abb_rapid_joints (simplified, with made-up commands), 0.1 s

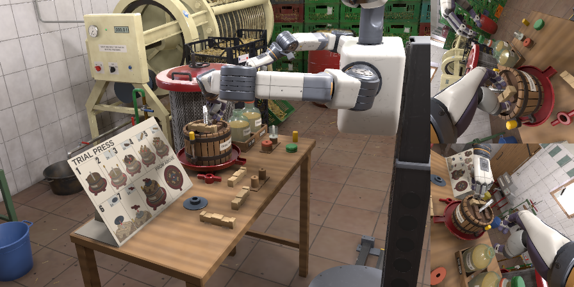R joints 91 74 -81 131 -116 52 -154, 508 -215 1087, 34 1 -94, 76 59 28, 32, tips 15 23 125, 24 70 125, 7 70 125, -10 40 66, -22 39 59. L joints 101 31 -108 91 118 -36 -59, 594 11 1004, 37 -9 -93, 14 99 -4, 37, tips 15 -21 124, 24 -73 125, 7 -73 125, -10 -40 65, -21 -39 59. Torso joints 698. Base. Camera 25 1417 1530, 35 -86 -38, -93 -35 -7
T_ROB_R: MoveAbsJ [90.7,73.9,-81.0,130.9,-115.7,51.8,-153.6], v10, fine, tool0;
T_ROB_R: g_MoveTo 32.0;
T_ROB_R: Set_thumb [15.4,23.2,124.5];
T_ROB_R: Set_index [23.7,70.5,125.0];
T_ROB_R: Set_middle [6.5,70.0,124.9];
T_ROB_R: Set_ring [-10.0,40.2,66.0];
T_ROB_R: Set_little [-21.6,38.8,59.4];
T_ROB_L: MoveAbsJ [101.1,31.3,-107.9,91.2,117.8,-36.0,-58.6], v10, fine, tool0;
T_ROB_L: g_MoveTo 37.1;
T_ROB_L: Set_thumb [14.7,-21.0,124.5];
T_ROB_L: Set_index [23.6,-73.0,125.2];
T_ROB_L: Set_middle [6.7,-73.1,124.8];
T_ROB_L: Set_ring [-9.6,-40.1,65.4];
T_ROB_L: Set_little [-21.3,-39.1,59.4];
Set_torso [698.2];
Set_base [0.0,0.0,0.0];

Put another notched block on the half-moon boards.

T_ROB_R: MoveAbsJ [90.5,73.9,-81.1,130.9,-115.9,51.7,-153.4], v10, fine, tool0;
T_ROB_R: g_MoveTo 32.5;
T_ROB_R: Set_thumb [15.6,23.2,124.5];
T_ROB_R: Set_index [23.7,70.4,125.0];
T_ROB_R: Set_middle [6.5,70.0,125.0];
T_ROB_R: Set_ring [-10.1,40.2,65.5];
T_ROB_R: Set_little [-20.7,38.9,58.6];
T_ROB_L: MoveAbsJ [101.4,40.0,-108.9,98.9,117.0,-35.8,-60.2], v400, fine, tool0;
T_ROB_L: g_MoveTo 37.7;
T_ROB_L: Set_thumb [14.8,-20.4,124.5];
T_ROB_L: Set_index [23.6,-73.2,125.2];
T_ROB_L: Set_middle [6.8,-73.3,124.8];
T_ROB_L: Set_ring [-9.6,-40.5,65.7];
T_ROB_L: Set_little [-21.0,-38.9,59.9];
Set_torso [699.5];
Set_base [0.1,0.2,0.0];
